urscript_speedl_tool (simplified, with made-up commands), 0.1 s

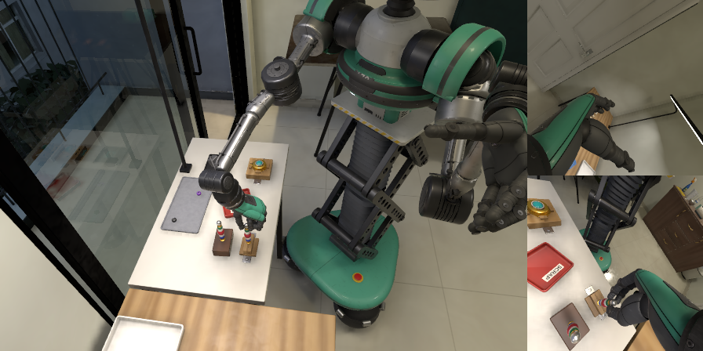R -82 798 574, -21 97 -8, 93 23 29, 8, tips 15 35 125, 24 58 125, 6 58 125, -10 40 66, -21 39 60. L 215 300 283, -93 -6 -36, -32 -31 89, 96, tips 15 12 123, 21 -106 124, 4 -106 125, -13 -107 122, -28 -104 102. Camera 912, -3 72 69, 100 4 0

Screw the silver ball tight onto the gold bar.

right: speedl(in_tool([-0.005, -0.008, 0.006, 0.01, 0.16, 0.68]), a=5)
right: rq_move(255)
right: set_thumb([-0.009, -0.041, 0.002])
right: set_index([0.001, -0.017, 0.001])
right: set_middle([0.000, 0.033, 0.004])
right: set_ring([0.000, 0.000, 0.000])
right: set_little([0.000, 0.000, 0.000])
left: speedl(in_tool([0.000, 0.000, 0.000, 0.00, 0.00, 0.00]), a=5)
left: rq_move(0)
left: set_thumb([0.000, 0.000, 0.000])
left: set_index([0.000, 0.000, 0.000])
left: set_middle([0.000, 0.000, 0.000])
left: set_ring([0.000, 0.000, 0.000])
left: set_little([0.000, 0.000, 0.000])
